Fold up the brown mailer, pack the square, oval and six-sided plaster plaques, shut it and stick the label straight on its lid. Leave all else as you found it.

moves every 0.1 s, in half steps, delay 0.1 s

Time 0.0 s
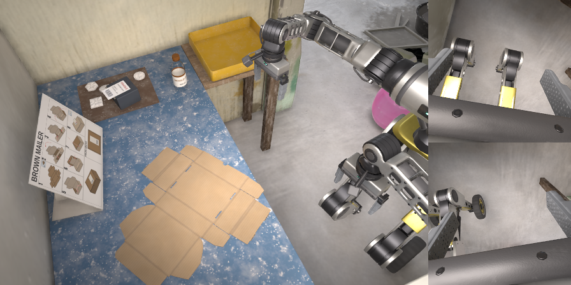C552 R534694453500600500444500583110e574671504 L585710359500600500443500582110e624667299

hold
R494480481498512506500
R483450453497534518500
R476432435494546525500
R474428431493548527500
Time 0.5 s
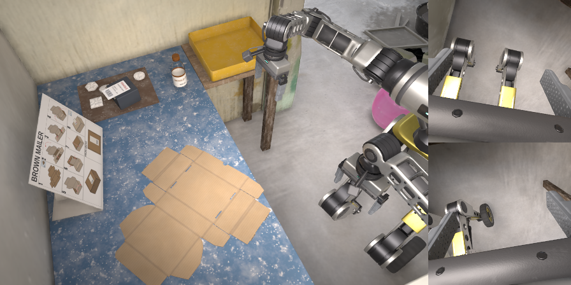C552 R532687446491600499458497591110e571667502 L585710359500600500443500582110e624667299

R474426434493550527500
R474426434494550525500
R474426434494550525500
R474426434493550527500
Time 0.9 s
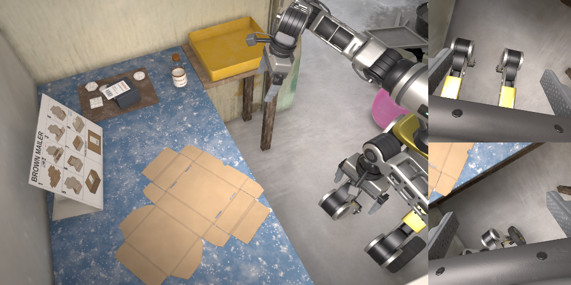C552 R526671431472596501495497600110e564651494 L585710359500600500443500582110e624667299

R477426433493548527500e492408437
R477426436493548527500e508396432
R483446455495536521500e515420446
R493476480498516509500
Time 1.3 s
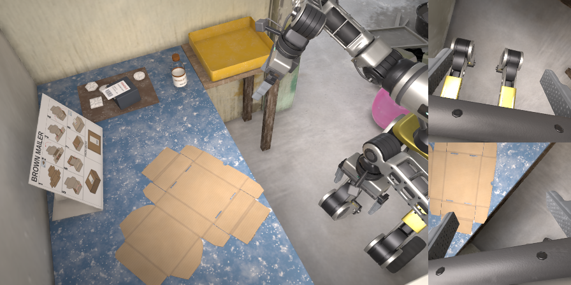C552 R521655417455589511531504595110e562630480 L585710359500600500443500582110e624666299

hold
hold
R502506507500498500500
R517536535502488494500e512524544
